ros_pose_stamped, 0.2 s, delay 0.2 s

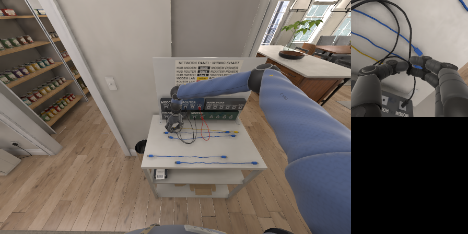R 790 10 79, 4 7 -100, -48 87 5, 3, tips 0 -14 159, 15 9 161, -15 13 161. Base. Head 0 42. Camera 143 -4 814, 74 0 -67, 0 -100 0
pose: {position: {x: 0.7901, y: 0.0104, z: 0.0788}, orientation: {x: -0.249, y: 0.968, z: 0.031, w: 0.028}}
gripper: {position: 0.0028}
thumb: {thumb_x: 0.0000, thumb_y: -0.0141, thumb_z: 0.1594}
index: {index_x: 0.0152, index_y: 0.0093, index_z: 0.1606}
middle: {middle_x: -0.0152, middle_y: 0.0132, middle_z: 0.1610}
base: {forward: 0.0000, left: 0.0000, turn_left: 0.000}
head: {pan: 0.000, tilt: 0.734}

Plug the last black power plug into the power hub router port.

pose: {position: {x: 0.8388, y: 0.0103, z: 0.0830}, orientation: {x: -0.100, y: 0.994, z: 0.032, w: 0.033}}
gripper: {position: 0.0004}
thumb: {thumb_x: 0.0000, thumb_y: 0.0019, thumb_z: 0.1485}
index: {index_x: 0.0152, index_y: -0.0037, index_z: 0.1526}
middle: {middle_x: -0.0152, middle_y: -0.0008, middle_z: 0.1530}
head: {pan: 0.002, tilt: 0.733}
